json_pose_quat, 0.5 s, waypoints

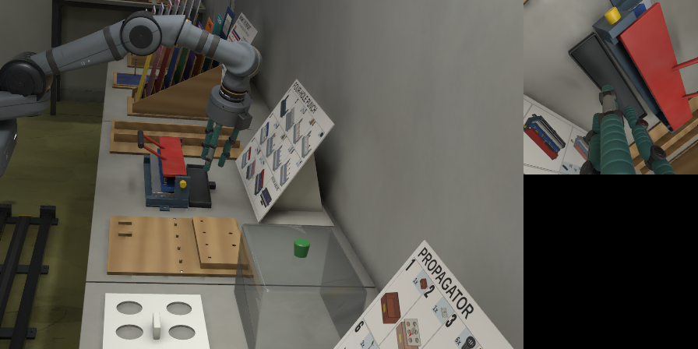R 633 129 93, -13 28 -95, -99 -11 10, 40. Base. Camera 384 -1639 742, 20 91 -35, 98 -17 12
{"arm": {"position": [0.633, 0.129, 0.093], "rotation": [0.060, -0.731, 0.664, 0.144], "gripper": 0.040}, "base": [0.000, 0.000, 0.000]}

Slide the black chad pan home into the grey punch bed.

{"arm": {"position": [0.669, 0.186, 0.067], "rotation": [-0.043, -0.689, 0.721, 0.060]}}
